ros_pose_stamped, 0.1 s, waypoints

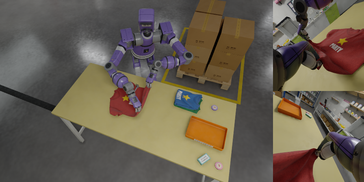R 677 -221 140, 11 3 -99, 95 30 11, 0, tips 18 46 122, 16 59 126, 4 50 123, -12 50 122. L 451 -76 141, 8 -8 -99, -73 68 -11, 0, tips 15 -42 123, 17 -58 125, 4 -55 125, -13 -51 122. Base. Camera 1437 -327 1432, -59 8 -80, 20 98 -5
right_pose: {position: {x: 0.6774, y: -0.2210, z: 0.1398}, orientation: {x: 0.590, y: 0.805, z: 0.044, w: 0.033}}
right_gripper: {position: 0.0000}
right_thumb: {thumb_x: 0.0183, thumb_y: 0.0459, thumb_z: 0.1217}
right_index: {index_x: 0.0160, index_y: 0.0593, index_z: 0.1262}
right_middle: {middle_x: 0.0038, middle_y: 0.0505, middle_z: 0.1230}
right_ring: {ring_x: -0.0125, ring_y: 0.0497, ring_z: 0.1220}
left_pose: {position: {x: 0.4514, y: -0.0757, z: 0.1410}, orientation: {x: -0.399, y: 0.915, z: -0.051, w: 0.022}}
left_gripper: {position: 0.0000}
left_thumb: {thumb_x: 0.0146, thumb_y: -0.0422, thumb_z: 0.1225}
left_index: {index_x: 0.0172, index_y: -0.0580, index_z: 0.1253}
left_middle: {middle_x: 0.0041, middle_y: -0.0552, middle_z: 0.1251}
left_ring: {ring_x: -0.0125, ring_y: -0.0510, ring_z: 0.1220}
base: {forward: 0.0000, left: 0.0000, turn_left: 0.000}

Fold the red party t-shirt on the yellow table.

right_pose: {position: {x: 0.6935, y: -0.1958, z: 0.1123}, orientation: {x: 0.591, y: 0.805, z: 0.045, w: 0.034}}
right_thumb: {thumb_x: 0.0188, thumb_y: 0.0689, thumb_z: 0.1090}
right_index: {index_x: 0.0195, index_y: 0.0373, index_z: 0.1170}
right_middle: {middle_x: 0.0047, middle_y: 0.0474, middle_z: 0.1209}
right_ring: {ring_x: -0.0125, ring_y: 0.0510, ring_z: 0.1220}
left_pose: {position: {x: 0.4668, y: -0.0498, z: 0.1119}, orientation: {x: -0.402, y: 0.915, z: -0.038, w: 0.015}}
left_thumb: {thumb_x: 0.0193, thumb_y: -0.0673, thumb_z: 0.1100}
left_index: {index_x: 0.0195, index_y: -0.0386, index_z: 0.1171}
left_middle: {middle_x: 0.0046, middle_y: -0.0462, middle_z: 0.1207}
left_ring: {ring_x: -0.0126, ring_y: -0.0527, ring_z: 0.1220}
base: {forward: -0.0010, left: -0.0006, turn_left: 0.000}
